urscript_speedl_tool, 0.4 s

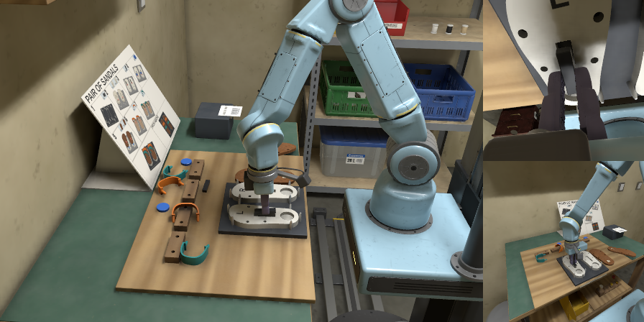R 66 654 876, 10 99 -1, 5 0 100, 11. Camera 718, 1 52 86, 100 -2 0

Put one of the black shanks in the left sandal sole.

speedl(in_tool([0.002, 0.000, 0.017, 0.00, 0.00, 0.02]), a=5)
rq_move(255)
